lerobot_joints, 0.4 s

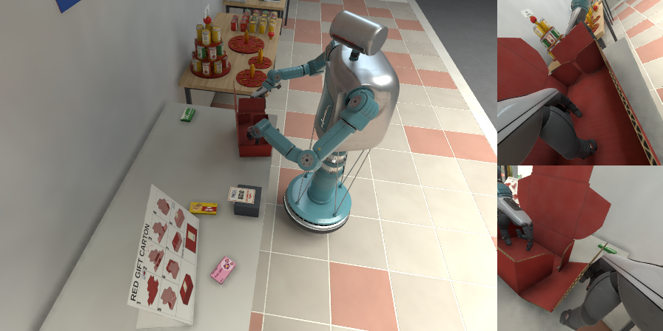R joints 11 45 -19 109 58 -46 15, 462 -219 822, 0 44 -90, 97 23 11, 41, tips 15 7 125, 14 84 125, 6 43 74. L joints 44 22 -52 90 51 -61 -17, 488 36 797, 1 0 -100, -46 89 -1, 31, tips 16 -16 124, 16 -81 125, 6 -44 73. Torso joints 300. Base. Camera 555 1197 1912, -3 -66 -75, -100 0 4
{"right_j1.pos": 10.9, "right_j2.pos": 44.8, "right_j3.pos": -18.7, "right_j4.pos": 108.5, "right_j5.pos": 58.2, "right_j6.pos": -46.2, "right_j7.pos": 14.9, "right_grip.pos": 43, "right_thumb_x.pos": 15.3, "right_thumb_y.pos": 7.1, "right_thumb_z.pos": 124.5, "right_index_x.pos": 13.8, "right_index_y.pos": 83.8, "right_index_z.pos": 125.1, "right_middle_x.pos": 6.2, "right_middle_y.pos": 43.5, "right_middle_z.pos": 74.1, "left_j1.pos": 43.6, "left_j2.pos": 21.7, "left_j3.pos": -52.2, "left_j4.pos": 90.1, "left_j5.pos": 50.5, "left_j6.pos": -61.2, "left_j7.pos": -16.5, "left_grip.pos": 33, "left_thumb_x.pos": 15.6, "left_thumb_y.pos": -16.2, "left_thumb_z.pos": 123.6, "left_index_x.pos": 15.6, "left_index_y.pos": -81.2, "left_index_z.pos": 124.9, "left_middle_x.pos": 6.5, "left_middle_y.pos": -43.5, "left_middle_z.pos": 73.2, "t1.pos": 300.5, "forward.pos": 0.0, "left.pos": 0.0, "turn_left.pos": 0.0}

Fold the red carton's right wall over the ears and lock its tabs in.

{"right_j1.pos": 19.6, "right_j2.pos": 46.9, "right_j3.pos": -24.3, "right_j4.pos": 109.7, "right_j5.pos": 66.7, "right_j6.pos": -49.7, "right_j7.pos": -0.6, "right_grip.pos": 41, "right_thumb_x.pos": 15.3, "right_thumb_y.pos": 9.4, "right_thumb_z.pos": 124.6, "right_index_x.pos": 15.9, "right_index_y.pos": 85.3, "right_index_z.pos": 125.2, "right_middle_x.pos": 6.2, "right_middle_y.pos": 43.5, "right_middle_z.pos": 74.2, "left_j1.pos": 42.2, "left_j2.pos": 21.8, "left_j3.pos": -52.5, "left_j4.pos": 88.4, "left_j5.pos": 50.6, "left_j6.pos": -59.2, "left_j7.pos": -18.1, "left_grip.pos": 43, "left_thumb_x.pos": 15.6, "left_thumb_y.pos": -7.6, "left_thumb_z.pos": 124.6, "left_index_x.pos": 14.8, "left_index_y.pos": -85.0, "left_index_z.pos": 125.7, "left_middle_x.pos": 6.5, "left_middle_y.pos": -43.6, "left_middle_z.pos": 72.5, "t1.pos": 299.6, "forward.pos": -0.1, "left.pos": 0.2, "turn_left.pos": 0.0}
